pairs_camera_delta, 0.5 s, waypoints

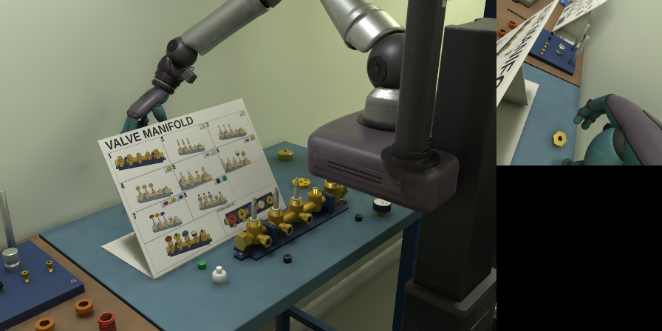R -242 -52 1317, 4 93 36, -87 21 -45, 50, tips 15 15 124, 24 80 125, 6 80 125, -10 40 66, -22 39 60. Base. Camera 632, -1 -92 -38

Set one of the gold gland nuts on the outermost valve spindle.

position x=-54 y=+119 z=+40 rotation rx=+7.3 ry=-9.7 rz=+2.5 grip=+1 thumb thumb_x=+0 thumb_y=+0 thumb_z=+0 index index_x=+1 index_y=+0 index_z=+0 middle middle_x=+0 middle_y=+0 middle_z=+1 ring ring_x=+0 ring_y=+0 ring_z=+0 little little_x=+0 little_y=+0 little_z=+0 | base forward=+0 left=+0 turn_left=+0.0
